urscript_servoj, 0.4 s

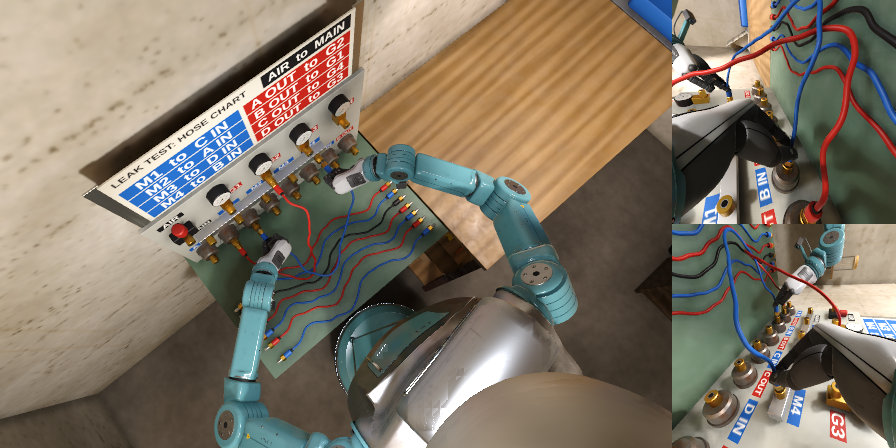R joints 41 38 -38 102 59 -53 -66, 556 -152 1043, 69 -1 -72, 2 100 0, 0, tips 16 36 126, 16 54 126, 7 44 67. L joints 42 34 -60 93 45 -34 -53, 546 94 940, 70 2 -71, -3 100 0, 0, tips 15 -38 125, 17 -55 127, 6 -45 63. Torso joints 411. Base. Camera 236 106 2104, 19 -16 -97, -64 -77 0
servoj([0.7080, 0.6546, -0.6699, 1.7845, 1.0341, -0.9295, -1.1492]) # right
rq_move(255) # right
set_thumb([0.016, 0.036, 0.126]) # right
set_index([0.016, 0.054, 0.126]) # right
set_middle([0.007, 0.044, 0.067]) # right
servoj([0.7344, 0.5886, -1.0398, 1.6232, 0.7911, -0.5855, -0.9329]) # left
rq_move(255) # left
set_thumb([0.015, -0.038, 0.125]) # left
set_index([0.017, -0.055, 0.127]) # left
set_middle([0.006, -0.045, 0.063]) # left
set_torso([0.411])
set_base([0.000, 0.000, 0.0000])

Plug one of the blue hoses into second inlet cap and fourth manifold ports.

servoj([0.7058, 0.6561, -0.6688, 1.7912, 1.0262, -0.9290, -1.1422]) # right
rq_move(247) # right
set_thumb([0.015, 0.030, 0.125]) # right
set_index([0.015, 0.064, 0.125]) # right
set_middle([0.007, 0.044, 0.074]) # right
servoj([0.7786, 0.5728, -1.0575, 1.5540, 0.8554, -0.5631, -0.9856]) # left
set_thumb([0.019, -0.076, 0.105]) # left
set_index([0.024, -0.016, 0.104]) # left
set_base([0.000, 0.000, -0.0001])
